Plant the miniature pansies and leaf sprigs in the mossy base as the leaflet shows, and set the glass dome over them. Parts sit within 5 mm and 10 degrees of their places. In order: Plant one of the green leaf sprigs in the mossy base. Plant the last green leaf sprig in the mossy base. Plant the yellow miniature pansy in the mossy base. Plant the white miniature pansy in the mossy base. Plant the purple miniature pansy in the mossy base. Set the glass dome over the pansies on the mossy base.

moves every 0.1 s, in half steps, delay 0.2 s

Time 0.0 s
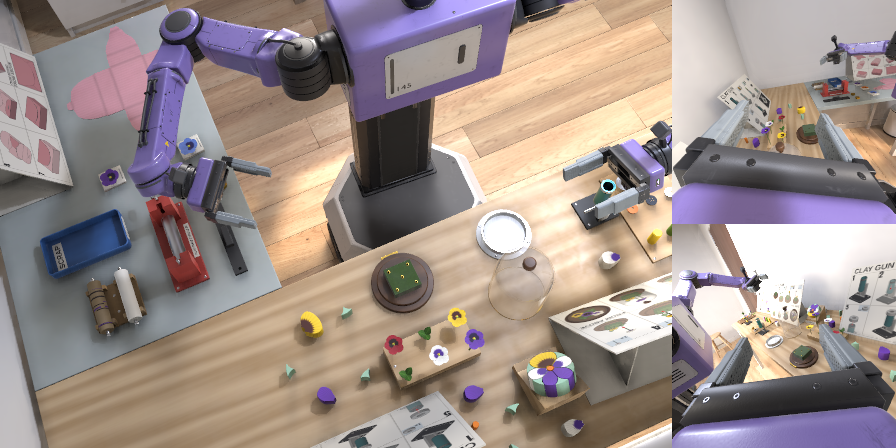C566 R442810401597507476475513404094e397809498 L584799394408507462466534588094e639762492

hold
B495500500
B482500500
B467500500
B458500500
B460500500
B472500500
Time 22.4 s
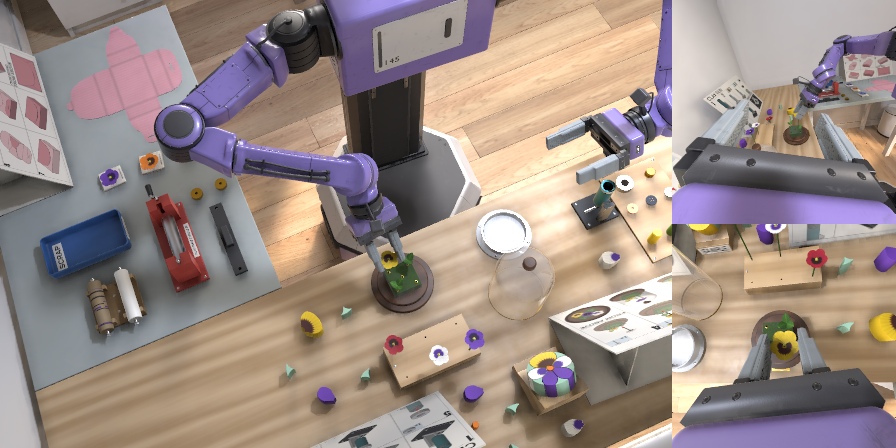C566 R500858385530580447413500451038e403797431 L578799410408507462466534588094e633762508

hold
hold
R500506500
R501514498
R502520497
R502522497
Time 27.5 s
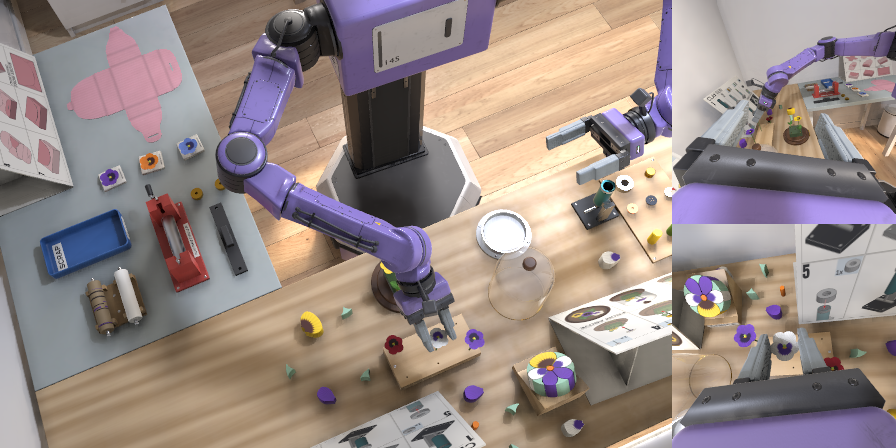C566 R522848346529577443411499454039e429793414 L578800410408507462466534588094e633762508

R470496638503500502500e445496529
R473508623
R478520602
R484532570
R492538539
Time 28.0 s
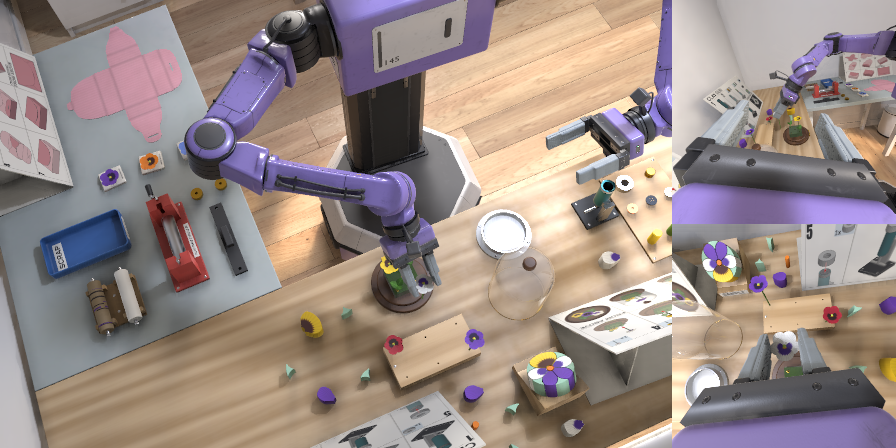C566 R516845372529577444411500454039e418792420 L578799410408507462466534588094e633762508

R497536515
R499532504
R499524502
hold
hold
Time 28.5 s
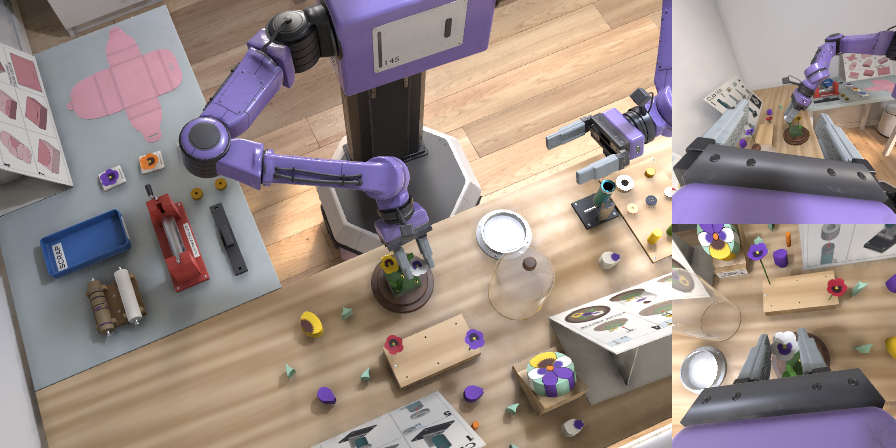C566 R515852379529578444411500454039e417794420 L578799410408507462466534588094e633762508

R500502500
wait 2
R498506499
R497514500
R496520499
R494522501
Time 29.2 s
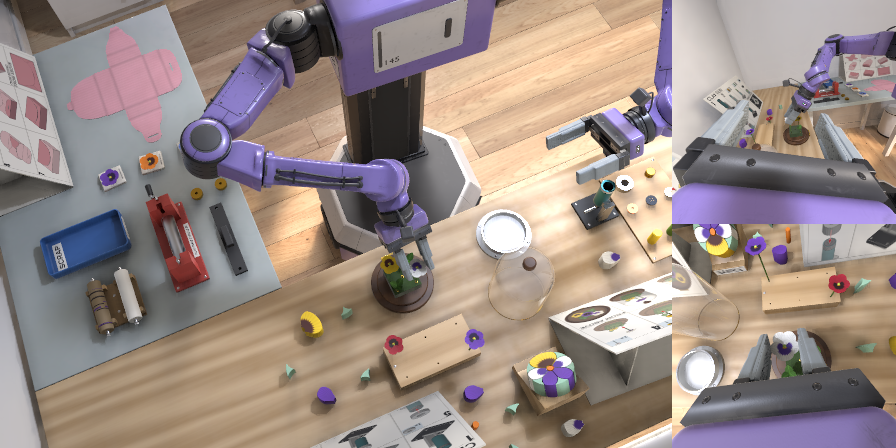C566 R515854379529578444411500454039e417794420 L578799410408507462466534588094e633762508

R496516499
hold
hold
hold
R497502500499500502515
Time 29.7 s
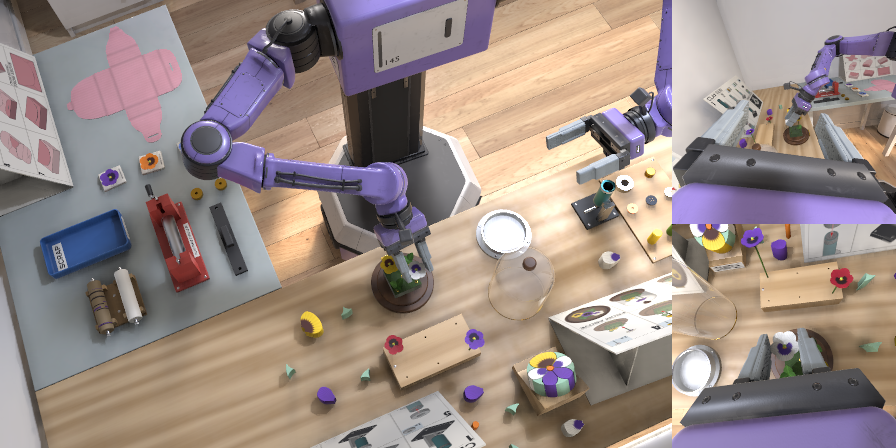C566 R514857379530578444411501454039e417796420 L578799410408507462466534588094e633762508

hold
hold
hold
R502496497
R511484485
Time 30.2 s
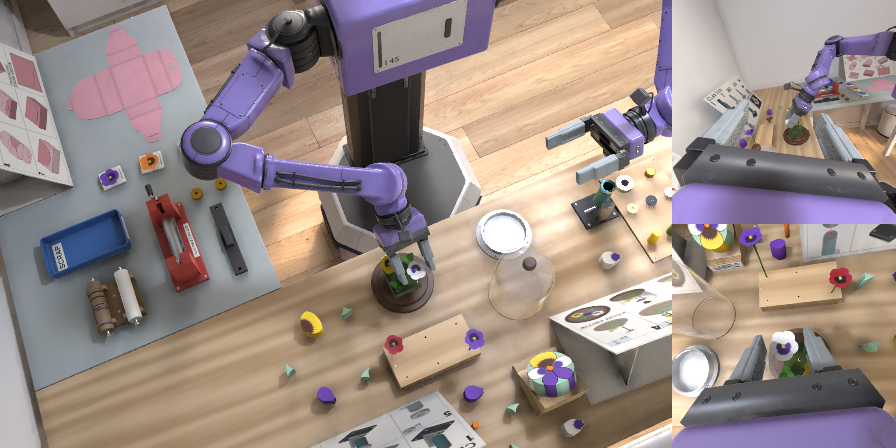C566 R514857379529578444411500454054e417796420 L578799410408507462466534588094e633762508

R522470469
R542462444500498500500
R560462420
R573470402500496500500
R580478392500496500500
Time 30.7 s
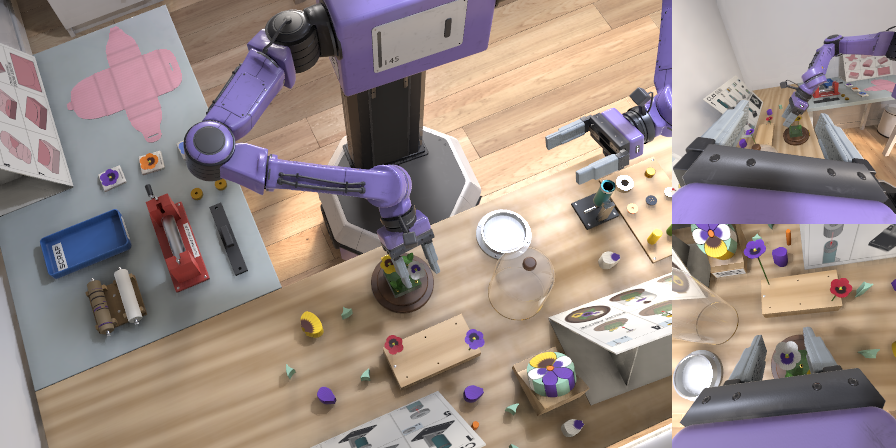C566 R518853373529578444412500453054e422793417 L578799410408507462466534588094e633762508

R582488389
R580500392498496499500
R570514405
R559526422498496499500
R539534446
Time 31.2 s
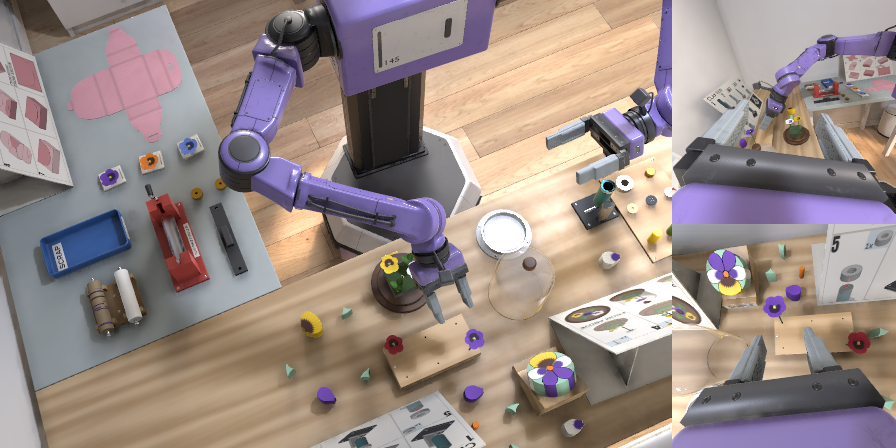C566 R534850352530578445413500451054e441794411 L578799410408507462466534588094e633762508

R521532468
R507524487
R501512496498500499500
hold
hold
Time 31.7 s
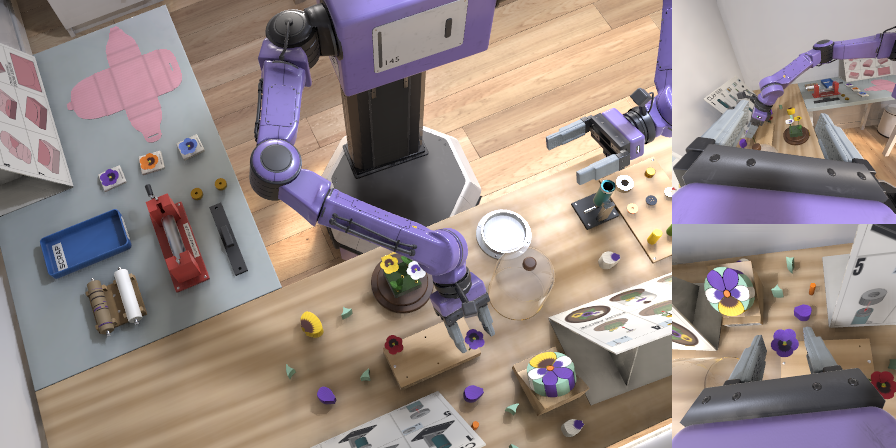C566 R540856343531578445413500450054e449797410 L578799410408507462466534588094e633762508

hold
hold
hold
R500500500500500500482
hold
hold
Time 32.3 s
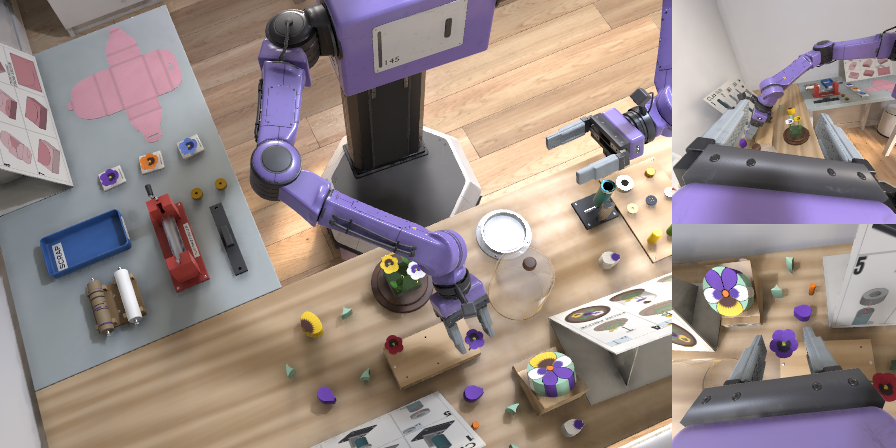C566 R540856343531577445413500450042e449798410 L578799410408507462466534588094e633762508

hold
R500494500
R500482500500500500497
R500466500500500500497
R500452500500500500497e494486501
R493440510
